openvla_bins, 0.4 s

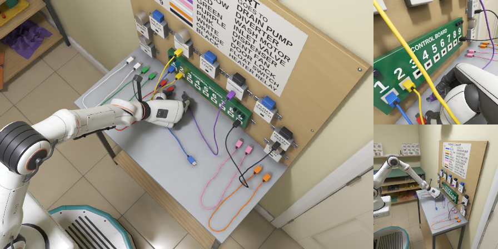R -40 -110 1487, 17 -37 91, 95 32 -4, 19, tips 21 38 176, 25 95 178, 4 62 105, -14 57 94, -30 55 85. Base. Camera 1368, -1 -38 -92

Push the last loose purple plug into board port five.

120 130 129 128 128 128 35 128 128 128 134 127 128 127 128 128 128 128 128 128 128 128 128 128 128
